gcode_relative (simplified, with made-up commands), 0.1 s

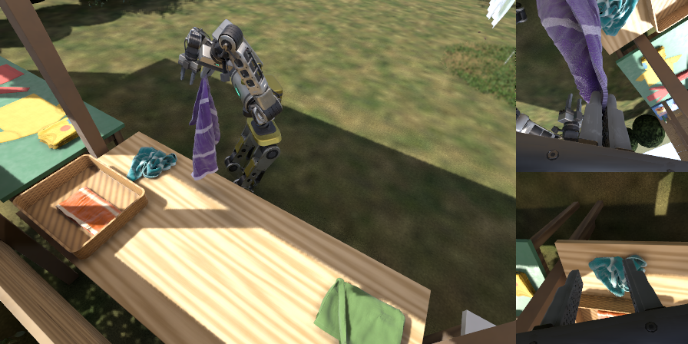R 358 -142 1181, 31 -1 -95, -70 67 -24, 47. L 325 307 1444, 35 -51 -78, 90 -3 43, 3. Base. Camera 457 1204 1936, -25 -61 -75, -94 33 6

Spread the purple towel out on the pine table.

T2 G91 G1 X0.0 Y0.0 Z0.0 A0.0 B0.0 C0.0 S3.9
M100 (base) 0.0 0.0 3.6
